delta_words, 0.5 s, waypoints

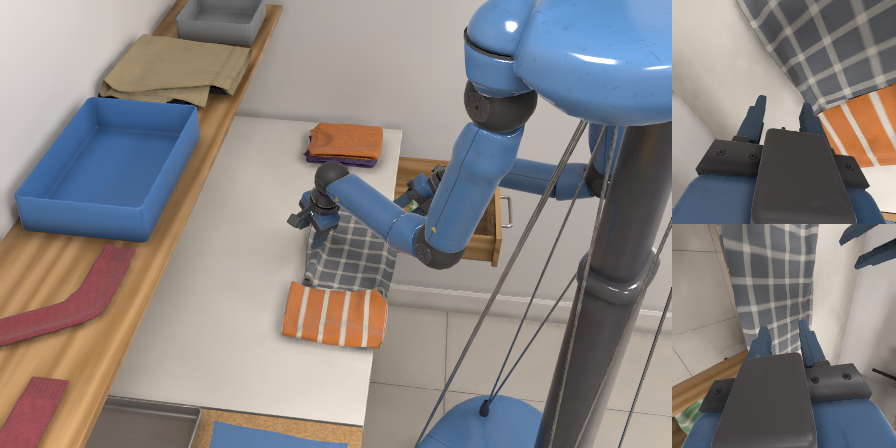R 171 1213 1584, -71 70 -1, -70 -71 -2, 41. L -38 1206 1508, -21 93 31, 53 37 -76, 49. Base. Camera 2083, 1 62 79, 100 -2 0

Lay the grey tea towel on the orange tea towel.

R left 1 away 1 tipaway 0 L left 1 down 1 tipaway 0 B446585399
